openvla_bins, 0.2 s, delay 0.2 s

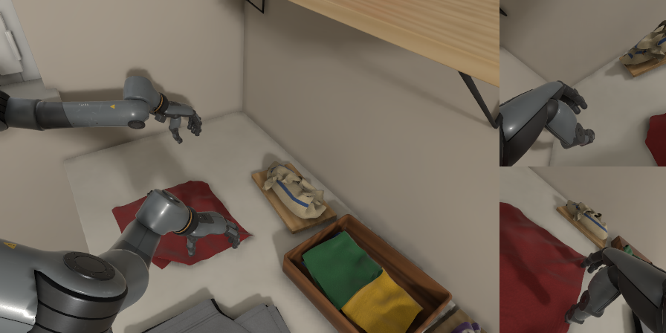R -99 194 864, -2 76 65, 87 -30 38, 87, tips 17 -5 123, 28 99 125, 6 98 124, -17 98 121. L -196 -99 1073, 5 72 69, -74 49 -46, 42, tips 16 -17 123, 26 -76 125, 6 -76 125, -15 -77 121. Camera 740, 3 -77 -64

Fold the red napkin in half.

122 125 127 127 128 126 202 128 128 128 128 125 128 128 125 128 128 128 128 122 146 117 126 131 134 134 128 129 128 128 127 128 128 127 128 128 127 128
